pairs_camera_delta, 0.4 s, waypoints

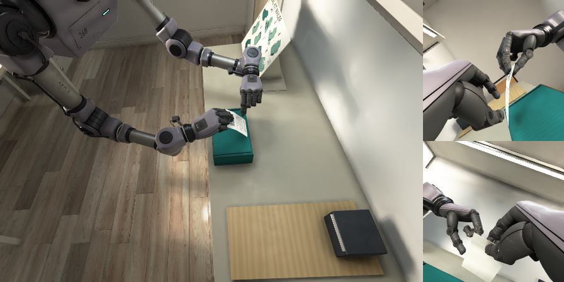R 59 -80 741, 79 -7 61, 50 -51 -70, 0, tips 15 40 124, 21 52 125, 5 51 125, -12 42 56, -28 40 51. L 125 -110 789, -3 95 30, 11 -29 95, 10, tips 15 -29 124, 22 -64 125, 5 -43 75, -11 -39 66, -27 -37 60. Base. Camera 1559, -8 -55 -83

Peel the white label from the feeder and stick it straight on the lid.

R: position x=+1 y=+1 z=-1 rotation rx=+0.2 ry=-0.2 rz=+0.0 thumb thumb_x=+1 thumb_y=+7 thumb_z=-2 index index_x=+0 index_y=-4 index_z=-1 middle middle_x=+0 middle_y=-4 middle_z=-2 ring ring_x=+0 ring_y=+0 ring_z=+0 little little_x=+0 little_y=+0 little_z=+0 | L: position x=+0 y=+0 z=-1 rotation rx=-0.2 ry=-0.2 rz=-0.4 grip=+1 thumb thumb_x=+0 thumb_y=+1 thumb_z=+0 index index_x=+0 index_y=+0 index_z=+0 middle middle_x=+0 middle_y=+0 middle_z=+1 ring ring_x=+0 ring_y=+0 ring_z=-1 little little_x=+0 little_y=+0 little_z=-1 | base forward=-6 left=+16 turn_left=-1.5
